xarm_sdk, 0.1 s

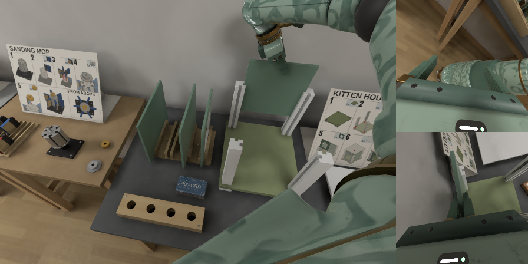R 438 -565 1149, -38 -46 -81, -76 65 -1, 9. L 110 351 786, 54 -57 -62, -41 -82 40, 110. Base. Head -30 51. Camera 93 -38 1515, 55 -31 -78, -50 -87 0
right.set_servo_cartesian([438.2, -564.8, 1148.6, -179.5, -36.4, -130.5])
right.set_gripper_position(68)
left.set_servo_cartesian([109.7, 350.8, 786.0, 146.8, -42.4, -2.8])
left.set_gripper_position(850)
base.move(0.0, 0.0, 0.0)
head.move(-29.9, 50.9)

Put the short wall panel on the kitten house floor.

right.set_servo_cartesian([437.6, -564.4, 1107.1, -179.6, -36.5, -130.3])
right.set_gripper_position(0)
left.set_servo_cartesian([109.6, 350.9, 785.9, 146.8, -42.5, -2.8])
base.move(0.2, -0.2, 0.0)
